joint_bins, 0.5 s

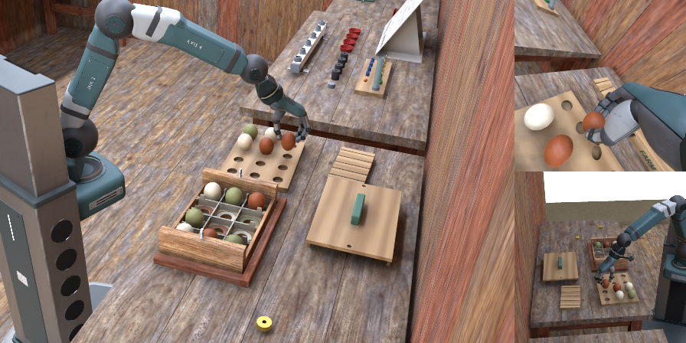R joints 44 16 101 26 3, 485 -387 84, 2 2 -100, 69 -72 0, 34, tips 15 22 124, 21 71 126, 4 71 125. Torso joints 469. Base. Camera -700 -1158 858, 68 50 -54, 62 -78 6

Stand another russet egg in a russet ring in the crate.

151 97 141 145 129 51 128 130 127 128 126 128 128 128 128 128 128 128 128
